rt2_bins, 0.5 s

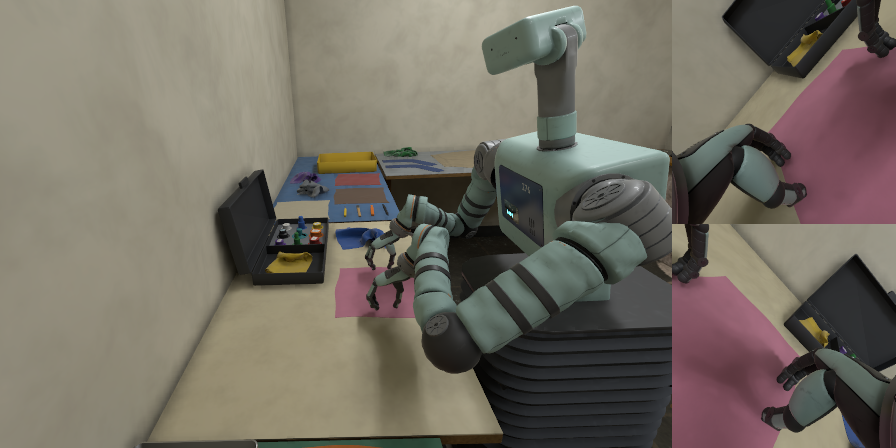R 386 -229 25, 0 1 -100, 100 -6 0, 34, tips 12 16 104, 18 62 105, 3 62 105. L 396 -35 24, 0 0 -100, -100 5 0, 34, tips 13 -16 104, 18 -63 105, 4 -62 105. Base. Camera 493 706 548, 2 -93 -38, -100 -1 -4

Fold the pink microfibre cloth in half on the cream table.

0 128 128 120 128 128 128 149 128 128 128 128 128 128 128 128 128 128 128 120 128 128 128 148 128 128 128 128 128 128 128 128 128 128 128 128
